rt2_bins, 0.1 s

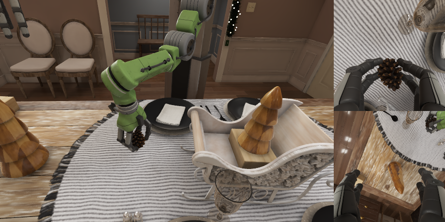R 687 -67 446, 0 0 -100, 26 97 0, 126, tips 18 -74 147, 18 74 147, -18 74 147, -18 -74 147. L 542 259 109, -15 0 -99, -98 -10 15, 30, tips 18 23 145, 18 -22 145, -18 -27 146, -18 27 146. Camera 828 622 548, -64 -52 -56, -65 76 3

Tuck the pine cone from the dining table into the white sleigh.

0 128 128 128 128 128 128 0 128 128 128 128 128 128 128 128 128 128 128 128 123 137 143 130 125 138 226 128 128 128 128 128 128 128 128 128 128 128 128
